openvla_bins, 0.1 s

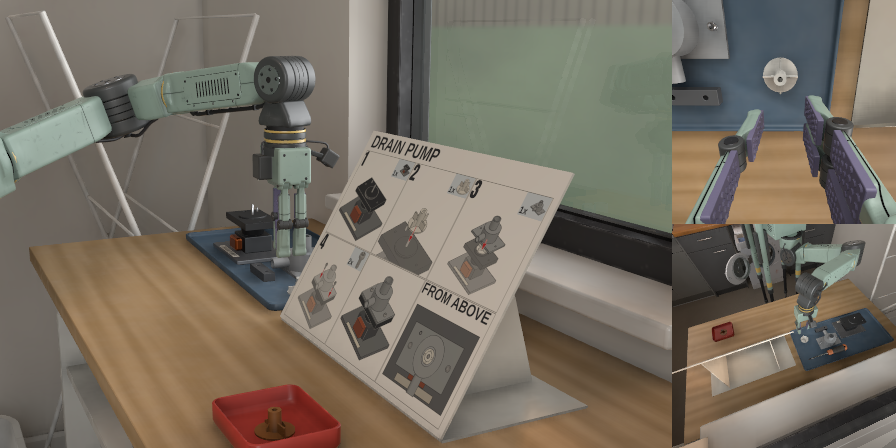R -78 26 1305, -1 98 21, 41 20 -89, 36. Base. Camera 403, 0 -98 -22

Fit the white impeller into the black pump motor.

132 129 131 128 128 128 76 128 128 128
